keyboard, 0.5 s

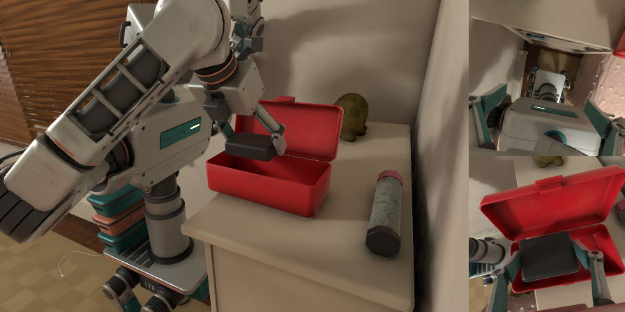R 32 192 532, 32 81 49, 84 0 -54, 99. L -8 63 888, 0 100 0, -49 0 -87, 144. Camera 635, -2 38 92, 100 5 0

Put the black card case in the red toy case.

R> d1 f58 s2 x10
